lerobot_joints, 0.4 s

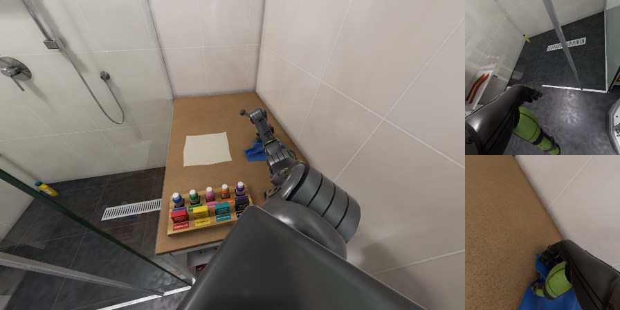R joints 21 47 25 54 -3 -76 56, 345 -765 835, -1 0 -100, -12 -99 0, 41, tips 15 16 125, 21 73 125, 4 72 125, -13 71 122, -28 72 109. L joints -30 42 -3 120 22 -58 26, 280 320 724, -17 0 -99, -99 0 17, 96, tips 15 12 123, 21 -106 124, 4 -106 125, -13 -107 122, -28 -104 102. Torso joints 445. Base. Head -55 45. Camera 67 -67 1416, 41 -58 -71, -82 -57 0
{"right_j1.pos": 21.1, "right_j2.pos": 46.9, "right_j3.pos": 25.3, "right_j4.pos": 53.8, "right_j5.pos": -2.7, "right_j6.pos": -75.9, "right_j7.pos": 56.4, "right_grip.pos": 43, "right_thumb_x.pos": 14.8, "right_thumb_y.pos": 16.2, "right_thumb_z.pos": 124.6, "right_index_x.pos": 21.0, "right_index_y.pos": 72.6, "right_index_z.pos": 125.1, "right_middle_x.pos": 4.1, "right_middle_y.pos": 71.8, "right_middle_z.pos": 125.0, "right_ring_x.pos": -12.5, "right_ring_y.pos": 70.7, "right_ring_z.pos": 121.8, "right_little_x.pos": -27.6, "right_little_y.pos": 72.1, "right_little_z.pos": 109.2, "left_j1.pos": -30.0, "left_j2.pos": 42.1, "left_j3.pos": -2.6, "left_j4.pos": 120.4, "left_j5.pos": 22.4, "left_j6.pos": -57.8, "left_j7.pos": 25.8, "left_grip.pos": 100, "left_thumb_x.pos": 15.0, "left_thumb_y.pos": 12.0, "left_thumb_z.pos": 123.1, "left_index_x.pos": 21.1, "left_index_y.pos": -105.7, "left_index_z.pos": 124.2, "left_middle_x.pos": 4.0, "left_middle_y.pos": -106.2, "left_middle_z.pos": 125.3, "left_ring_x.pos": -12.6, "left_ring_y.pos": -106.9, "left_ring_z.pos": 121.5, "left_little_x.pos": -28.2, "left_little_y.pos": -104.4, "left_little_z.pos": 102.2, "t1.pos": 444.6, "forward.pos": 0.0, "left.pos": 0.0, "turn_left.pos": 0.0, "pan.pos": -54.9, "tilt.pos": 45.0}

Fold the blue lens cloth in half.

{"right_j1.pos": 21.5, "right_j2.pos": 47.1, "right_j3.pos": 25.0, "right_j4.pos": 52.6, "right_j5.pos": -2.8, "right_j6.pos": -75.0, "right_j7.pos": 56.3, "right_grip.pos": 24, "right_thumb_x.pos": 14.8, "right_thumb_y.pos": 17.2, "right_thumb_z.pos": 124.6, "right_index_x.pos": 21.0, "right_index_y.pos": 67.6, "right_index_z.pos": 125.1, "right_middle_x.pos": 4.1, "right_middle_y.pos": 65.4, "right_middle_z.pos": 125.0, "right_ring_x.pos": -12.5, "right_ring_y.pos": 62.6, "right_ring_z.pos": 121.8, "right_little_x.pos": -27.7, "right_little_y.pos": 64.1, "right_little_z.pos": 109.2, "left_j1.pos": -30.0, "left_j2.pos": 42.1, "left_j3.pos": -2.6, "left_j4.pos": 120.4, "left_j5.pos": 22.4, "left_j6.pos": -57.9, "left_j7.pos": 25.8, "left_grip.pos": 100, "left_thumb_x.pos": 15.0, "left_thumb_y.pos": 12.0, "left_thumb_z.pos": 123.1, "left_index_x.pos": 21.1, "left_index_y.pos": -105.6, "left_index_z.pos": 124.2, "left_middle_x.pos": 4.0, "left_middle_y.pos": -106.2, "left_middle_z.pos": 125.3, "left_ring_x.pos": -12.6, "left_ring_y.pos": -106.9, "left_ring_z.pos": 121.5, "left_little_x.pos": -28.2, "left_little_y.pos": -104.4, "left_little_z.pos": 102.2, "t1.pos": 444.5, "forward.pos": 0.0, "left.pos": 0.0, "turn_left.pos": 0.0, "pan.pos": -54.9, "tilt.pos": 45.0}
